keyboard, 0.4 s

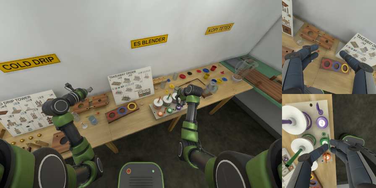R 309 724 471, 2 100 -5, 35 -5 -94, 0, tips 0 -9 145, 12 9 146, -12 8 147. L -365 532 416, -25 74 63, 77 -25 59, 55, tips 0 37 145, 12 -35 147, -12 -35 147. Base. Head 0 52. Camera 896, 0 78 62, 100 0 0

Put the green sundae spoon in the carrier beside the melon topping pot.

R> a6 f4 w15 x1
